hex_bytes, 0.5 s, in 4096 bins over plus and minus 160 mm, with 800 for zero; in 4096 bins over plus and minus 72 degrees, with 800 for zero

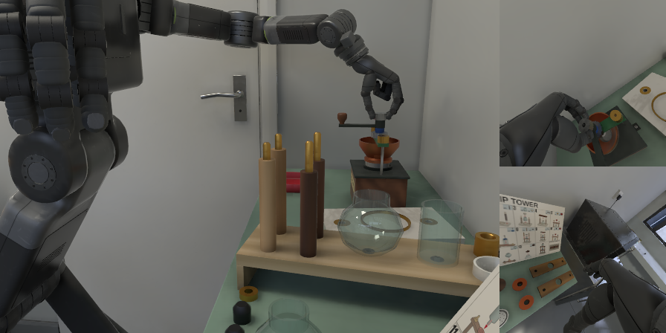R -110 28 279, 0 100 0, 36 0 -93, 96, tips 15 -12 123, 21 106 124, 4 106 125, -13 107 122, -28 104 102. L 304 152 1004, 0 100 0, -99 0 15, 20, tips 18 -30 124, 23 -64 125, 6 -64 125, -10 -42 56, -22 -42 51. Base. Camera 377, -1 26 96, 100 3 0

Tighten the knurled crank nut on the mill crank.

7FF8068038008008000008008008008008008008008008008008008008008008008018087FD800800800C188328FE84780F7768287F977E82B800800800800800800800800800
